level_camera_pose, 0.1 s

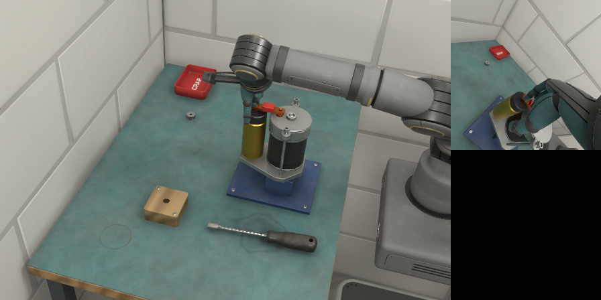R 81 682 910, 0 100 0, 27 0 96, 31, tips 13 8 105, 13 68 105, 5 37 63. Base. Camera 901, 3 66 75, 100 -4 0
R520670477500600500527500596031t500500500i500500500m500500500 B500500500

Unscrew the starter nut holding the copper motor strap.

R523671479500600500527500596032i500503500
